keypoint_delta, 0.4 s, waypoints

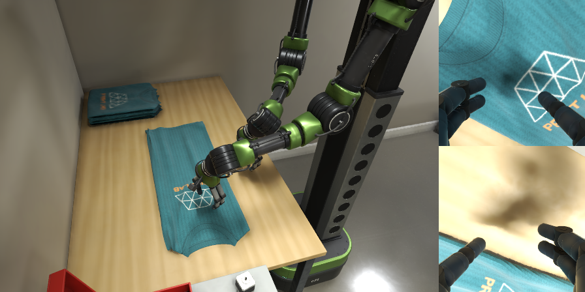R 110 820 891, -1 100 0, 72 0 -69, 63, tips 0 -41 145, 12 39 147, -12 39 147. L -31 821 707, 0 100 1, -72 -1 69, 63, tips 0 41 146, 12 -39 147, -12 -39 146. Base. Camera 1716, 1 64 77, 100 -1 0

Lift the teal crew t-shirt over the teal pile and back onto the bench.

R500500502497499503504499496i500500500m500500500 L500499502496499504503499497t500500500i500499500m500499500 B510515467
